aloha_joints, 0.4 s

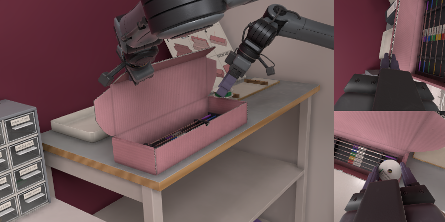R joints 17 30 -16 108 -71 -55 78, 528 -197 114, 53 20 -83, 36 -93 0, 61. L joints 73 55 -92 102 -15 -5 10, 623 135 229, 60 -64 -49, -58 7 -81, 7. Torso joints 511. Base. Camera -26 971 464, 52 -80 -31, -84 -53 -5
[1.283, 0.959, -1.609, 1.773, -0.263, -0.082, 0.181, 0.07, 0.291, 0.525, -0.286, 1.894, -1.234, -0.958, 1.359, 0.65, 0.511, 0.000, 0.000, 0.000]

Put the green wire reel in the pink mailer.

[1.105, 0.975, -1.635, 1.779, 0.142, -0.087, -0.134, 0.00, 0.362, 0.310, -0.445, 1.830, -1.116, -1.238, 1.406, 0.54, 0.510, 0.000, 0.000, 0.000]
